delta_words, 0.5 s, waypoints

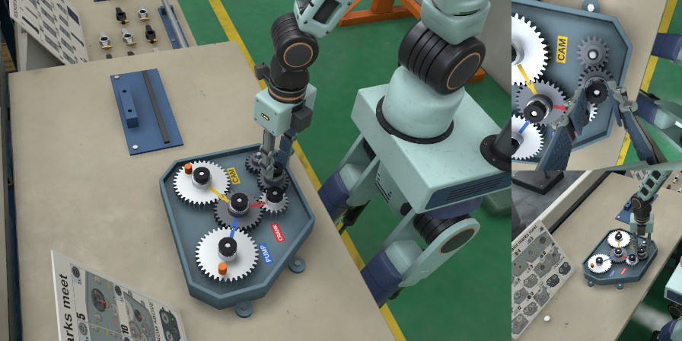R 90 726 652, 0 100 1, 71 0 70, 33. Base. Camera 828, 5 75 65, 100 -7 0

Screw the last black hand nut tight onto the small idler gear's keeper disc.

R right 0 tipaway 0 close 15
